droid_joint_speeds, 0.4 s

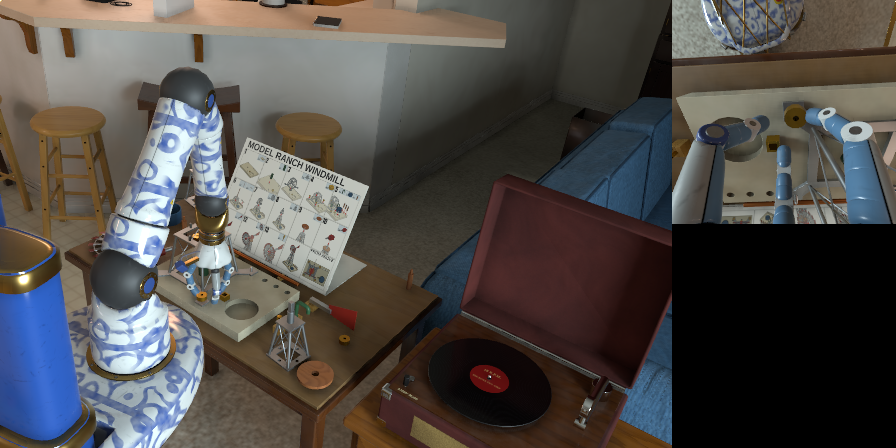R joints 1 32 10 129 -13 21 -25, 404 46 64, -1 1 -100, 73 69 0, 46, tips 0 -27 146, 34 16 149, -23 14 147. Torso joints 539. Base. Camera -656 -641 1009, 81 30 -51, 39 -92 8

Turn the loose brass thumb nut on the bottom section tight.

[-0.34, -0.07, -0.06, 0.22, 0.02, -0.16, 0.28, 0.73, 0.000, 0.000, 0.000, -0.005, 0.004, 0.000, 0.000, 0.000, 0.000, 0.000, 0.000, 0.000, 0.000]
